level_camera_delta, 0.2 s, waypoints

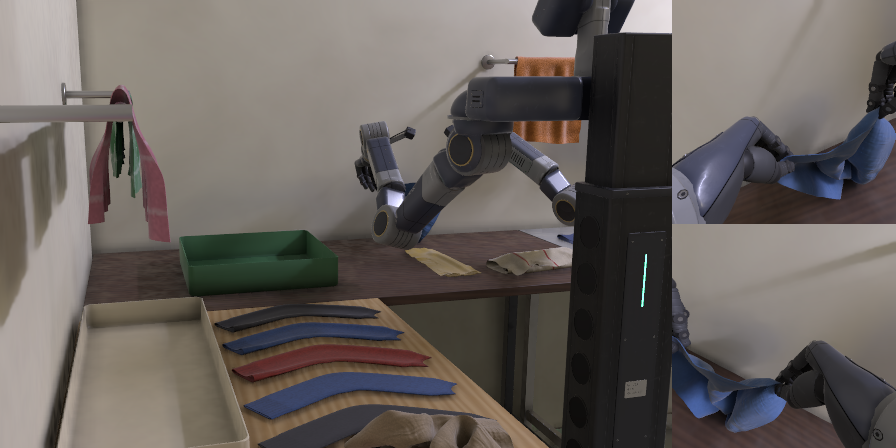R 293 288 2140, -37 91 17, -30 -29 91, 0, tips 15 41 124, 19 51 126, 4 44 124, -13 47 122, -27 49 109. L 127 291 2077, 22 91 34, 26 28 -92, 0, tips 15 -38 125, 21 -52 126, 4 -51 126, -12 -47 122, -28 -49 110. Base. Camera 468, 0 19 98, 100 0 0

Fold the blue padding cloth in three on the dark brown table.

R503489498495505500500t503518493i500486495m500498499r500500500l500500500 L498489502496502499500t502478491i499514495m501506497r500499500l500500500 B500500500
